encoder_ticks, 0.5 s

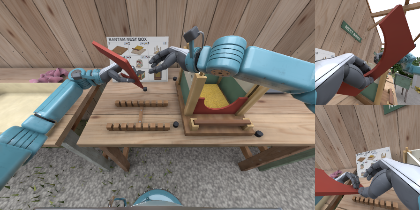R joints 94 41 -76 120 49 -47 117, 511 17 302, 6 86 -51, 100 -5 3, 33, tips 15 23 124, 23 70 125, 6 71 126. L joints 55 36 -37 79 138 -61 -19, 527 99 242, -40 -88 -27, -74 48 -47, 3, tips 15 -39 123, 24 -57 124, 6 -58 124. Torso joints 291. Base. Head 0 48. Camera 153 0 495, 67 0 -74, 0 -100 0
3117,2511,1180,3413,2603,1508,3379,33,15,23,124,23,70,125,6,71,126,2677,2454,1628,2946,3616,1359,1836,3,15,-39,123,24,-57,124,6,-58,124,291,0,0,2048,2048,2594

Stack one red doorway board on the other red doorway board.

3095,2472,1181,3397,2560,1496,3405,32,15,23,125,23,70,125,6,70,126,2518,2425,1699,3053,3662,1528,1917,0,17,-61,113,22,-46,120,5,-47,119,292,0,0,2048,2048,2594
